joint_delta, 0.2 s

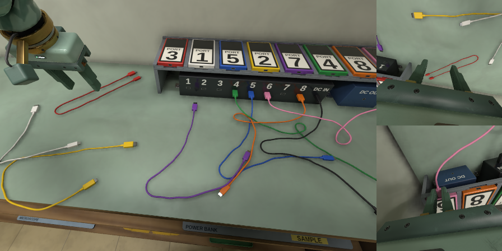R joints 112 61 -89 59 118 -95 27, 639 -538 942, 32 0 -95, 0 100 0, 12. L joints 115 63 -84 120 126 -113 94, 504 282 971, 26 0 -97, 0 100 0, 55. Torso joints 202. Base. Head 6 52. Camera 205 7 1228, 62 6 -78, 10 -100 0

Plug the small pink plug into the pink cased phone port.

R501499499498503493502514 L499500500499499500500500 B500500499 E501500
